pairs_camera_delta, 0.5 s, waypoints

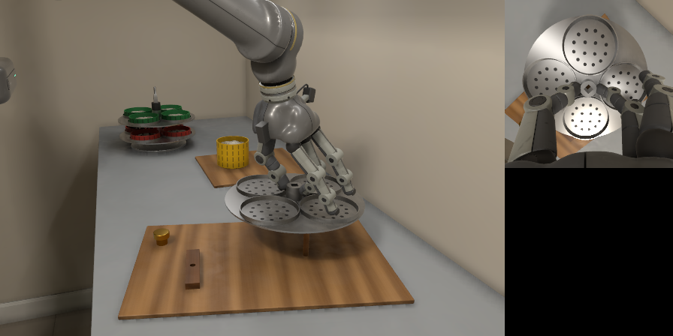R 77 28 809, 19 83 52, 77 20 -61, 24, tips 0 -26 176, 30 95 176, 0 22 178, -30 96 175. Base. Camera 434, -1 -94 -33

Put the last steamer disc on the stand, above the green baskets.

position x=-95 y=-90 z=+148 rotation rx=+0.1 ry=-4.2 rz=-1.0 grip=-15 thumb thumb_x=+0 thumb_y=+13 thumb_z=-4 index index_x=+0 index_y=+0 index_z=+0 middle middle_x=+0 middle_y=-20 middle_z=-8 ring ring_x=+0 ring_y=-1 ring_z=+0 | base forward=+0 left=+0 turn_left=+0.0
